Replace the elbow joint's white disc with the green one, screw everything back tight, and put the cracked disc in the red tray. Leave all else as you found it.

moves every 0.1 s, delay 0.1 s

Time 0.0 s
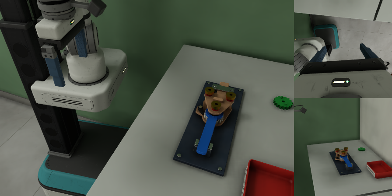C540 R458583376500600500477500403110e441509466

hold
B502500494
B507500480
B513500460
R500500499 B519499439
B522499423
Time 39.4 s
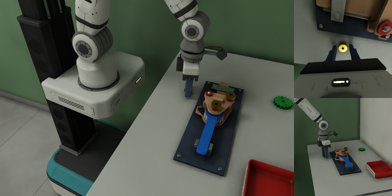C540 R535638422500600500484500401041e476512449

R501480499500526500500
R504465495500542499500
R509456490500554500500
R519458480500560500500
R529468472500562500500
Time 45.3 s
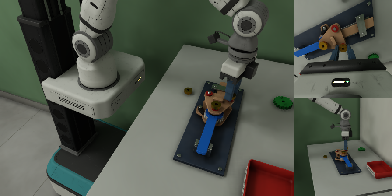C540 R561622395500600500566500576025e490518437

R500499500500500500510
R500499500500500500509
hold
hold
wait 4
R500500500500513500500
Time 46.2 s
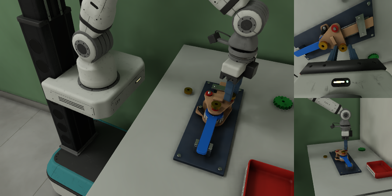C540 R561622395500600500566500575034e490518437

R500500500500537500500
R500500500500556500500
R499500500500564500500
R499500500500565500500
R500500500500564500500
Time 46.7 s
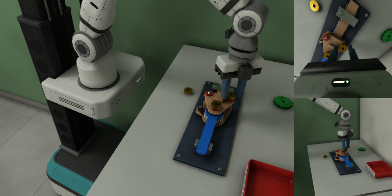C540 R561622395500600500600500509034e490518437

R500500500500564500500
R500500501500564500500
R500500500500565500500
R500499500500565500500
R500500500500565500500
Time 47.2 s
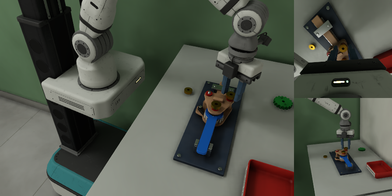C540 R561622395500600500542500409034e490518437

R500500500500564500500
R500500500500564499500
R500499500500564499500
R499499500500565500500
R500500500500565500500
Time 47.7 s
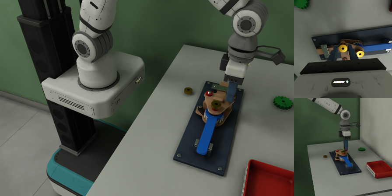C540 R561622395500600500437500423034e490518437

R500500500500564500500
R500500500500564499500
R500500500500564499500
R500500500500565500500
R500499500501565500500
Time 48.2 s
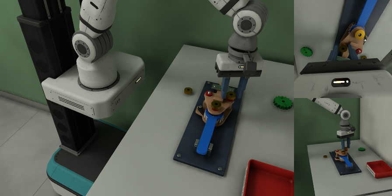C540 R561622395500600500401500512034e490518437

R500500500500564499500
R500500500500564499500
R500500501500564500500
R500499500500556500500
R500500500500539500500
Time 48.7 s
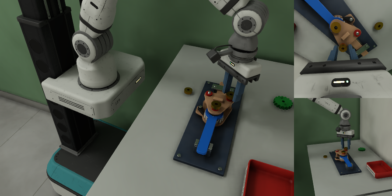C540 R561622395500600500474500597034e490518437

R500500500500521500466
R500500500500509500500
hold
hold
hold
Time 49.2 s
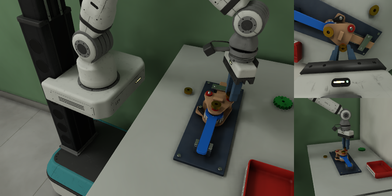C540 R561622395500600500494500600025e490518437

hold
R499499500500486500500
R499499500500462500500
R499499500500444500500
R499499500500437500500
R500499500500436500500
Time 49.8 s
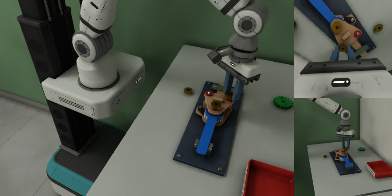C540 R561622395500600500434500575025e490518437

R500499500500435500500
R500499500500435500500
R500499500500435500500
R500499500500436500500
R500499500500436500500
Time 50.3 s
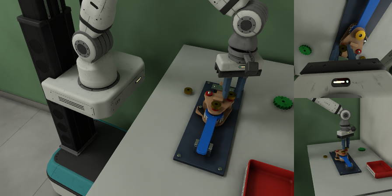C540 R561622396500600500404500474025e490518437

R500499500499436500500
R500499500499435500500
R500499500499435501500
R500499500499435501500
R500499500499436500500
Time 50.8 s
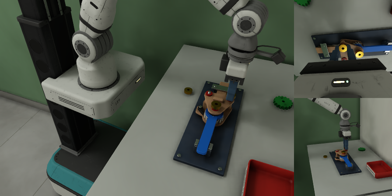C540 R561622395500600500481500402025e490518437

R500499500500436500500
R500499500499435500500
R500499500499435500500
R500499500499435500500
R500499500499436500500
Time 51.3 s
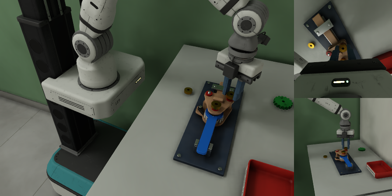C540 R561622395500600501580500440025e490518437

R500499501499436500500
R500499501499435500500
R500499501500435500500
R500499501500435500500
R500499501500445500500
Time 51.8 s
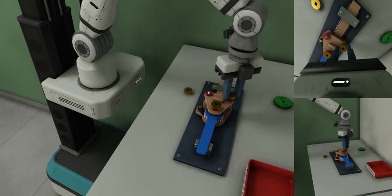C540 R561622395500600500589500546025e490518437

R500499501500462500500
R500499501500479500500
R500499500500491500500
hold
hold
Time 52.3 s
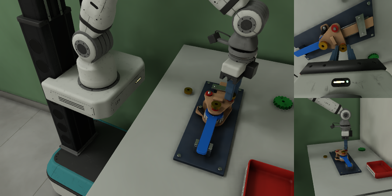C540 R561622395500600500566499576025e490518437

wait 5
R500499501500500500510
R500499501500500500509
hold
hold
hold
hold
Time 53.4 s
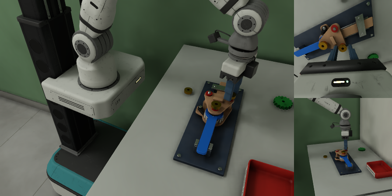C540 R561621396500600500566499575034e490518437

R499499500500513500500
R499499500500537500500
R500500500500556500500
R500500500500563500500
R500500500500564500500
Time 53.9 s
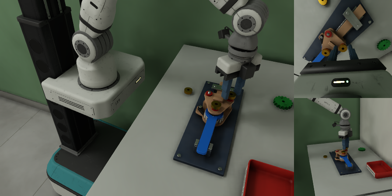C540 R561621396500600500595500531034e490518437

R500500500500565500500
R500500500500565500500
R500500500500565500500
R500499500500564500500
R500500500500564500500
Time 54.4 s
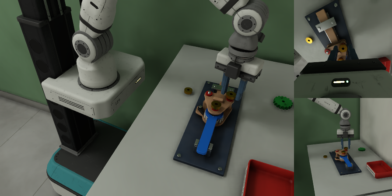C540 R561621396500600500569500428034e490518437

R500500500500564500500
R500500500500565499500
R500499500500565499500
R500500500500565500500
R500500500500564500500
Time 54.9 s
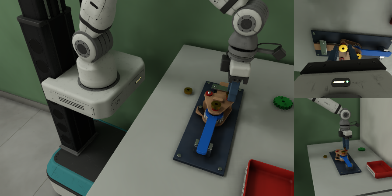C540 R561621396500600500455500411034e490518437

R500500500500564500500
R499499500500564499500
R500500500500565499500
R500500500500565499500
R500500500501564500500
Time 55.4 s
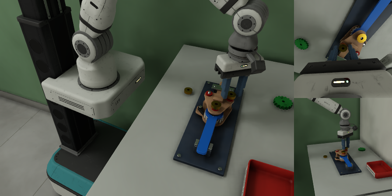C540 R561622396500600500400500501034e490518437

R499499500501564500500
R500500500500564500500
R500500500500565500500
R500500500500565499500
R500499500500555499500
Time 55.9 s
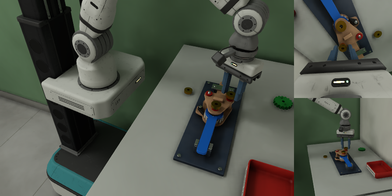C540 R561621395500600501447499585034e490518437

R500499500500538500500
R500500500500521500466
R500500500500509500500
hold
hold
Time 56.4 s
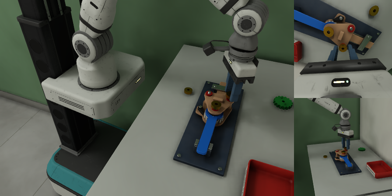C540 R561621395500600500493500600028e490518437

hold
R500500500
R500500500500487500500
R500500500500463500500
R500500500500444500500
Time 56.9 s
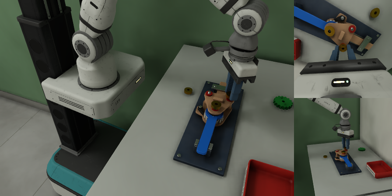C540 R561621395500600500472500596025e490518437

R500500500500436500500
R500500500500436501500
R500500500499436501500
R500500500499435500500
R500500500500435500500
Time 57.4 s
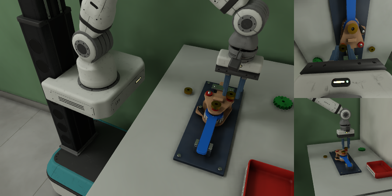C540 R561621395500600500404500529025e490518437

R500500500500435500500
R500500500500436500500
R500500500500436500500
R500500500500436500500
R500500500499435500500
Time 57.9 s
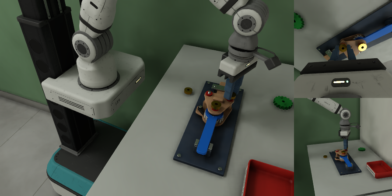C540 R561621395500600500440501420025e490518437

R500500500499435501500
R500500500499435501500
R500500500499436501500
R500500500500436500500
R500500500500435500500
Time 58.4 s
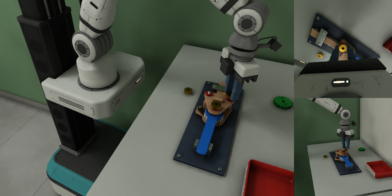C540 R561621395500600500546500411025e490518437

R500500500499435500500
R500500500499435500500
R500500500500436500500
R500500500500436500500
R500500500500436500500
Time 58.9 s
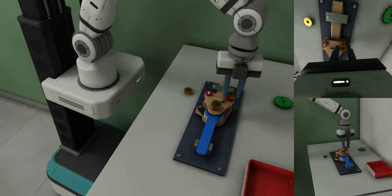C540 R561621395500600500600500503025e490518437

R500500500499435500500
R500500500499444500500
R500500500500461500500
R500500500500479500500
R500500500500491500500
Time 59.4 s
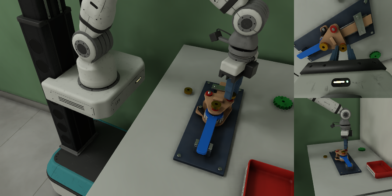C540 R561621395500600500567500574025e490518437

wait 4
R500501500
hold
hold
R500501500500500500510
R500501500500500500509
hold
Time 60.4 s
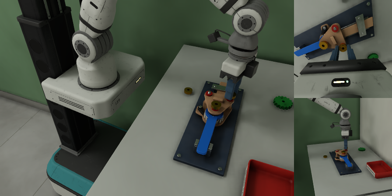C540 R561621395500600500565500576025e490518437

hold
R500500500500514500500
R500500500500537500500
R500500500500556500500
R500499500500563500500
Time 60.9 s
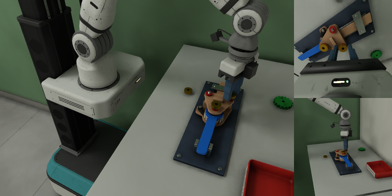C540 R561621395500600500586500551034e490518437

R500499500500565500500
R500500500500565500500
R500500500500564500500
R500500500500564500500
R500500500500565500500
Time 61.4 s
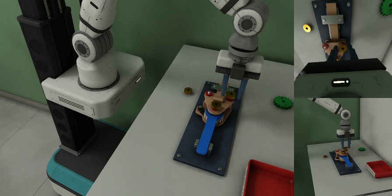C540 R561621395500600500584500445034e490518437

R500500501500565500500
R500500500500564500500
R499500500500564499500
R499500500500564499500
R500499500500565500500
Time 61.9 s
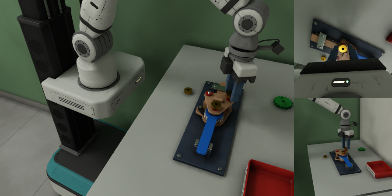C540 R561622395500600500488500401034e490518437

R500499500500565500500
R500500500500564500500
R500500500500564499500
R500500500500564499500
R500500500500565500500
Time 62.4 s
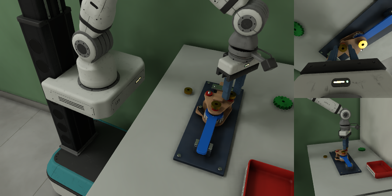C540 R561621395500600500410500457034e490518437

R499499500500565500500
R500500500500559500500
R500500500500547499500
R500500500500531499466
R500500500500515500500
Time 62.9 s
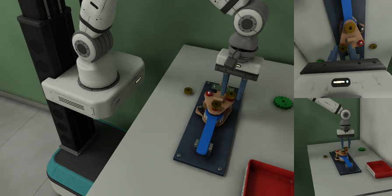C540 R561621395500600500416500555034e490518437

hold
hold
R500500500500487500500
R500499500500463500500
R500499500500444500500
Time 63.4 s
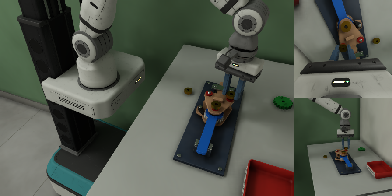C540 R561621395500600500421500562025e490518437

R500499500500436500500
R500499500500436500500
R500499500500436501500
R500499500500435501500
R500499500500435501500
